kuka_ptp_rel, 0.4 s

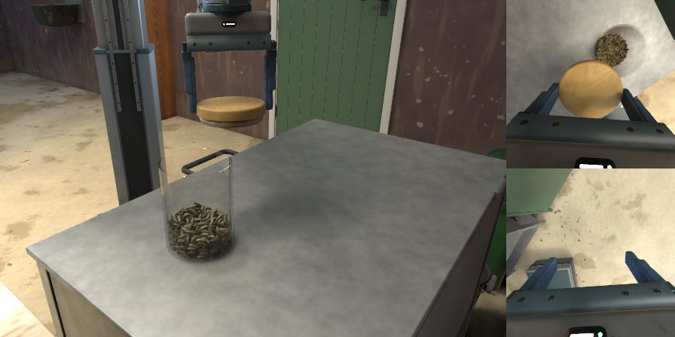R joints 41 22 61 17 -104 -11, 685 -464 206, 0 0 -100, 0 -100 0, 110. L joints 27 6 88 6 -112 0, 624 288 200, 6 1 -100, 0 -100 -1, 97. Torso joints 857. Camera 1193 264 353, -91 9 -41, 10 100 0

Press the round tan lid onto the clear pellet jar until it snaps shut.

R: PTP_REL {A1 -0.13, A2 0.04, A3 0.34, A4 0.07, A5 -0.15, A6 0.09}
L: PTP_REL {A1 7.33, A2 -4.79, A3 -13.45, A4 -4.21, A5 3.79, A6 0.67}
L: GRIP(87.4)
